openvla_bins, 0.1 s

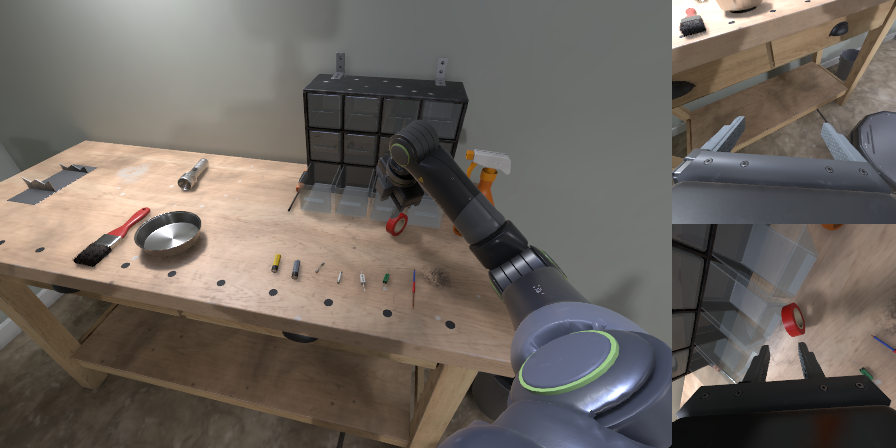R 125 -44 736, -5 45 89, 39 83 -40, 40. L -575 318 510, 50 4 86, 71 55 -44, 110. Camera 1409, 0 -78 -62

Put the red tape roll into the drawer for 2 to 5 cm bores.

130 131 129 127 122 118 94 128 128 128 128 128 128 255
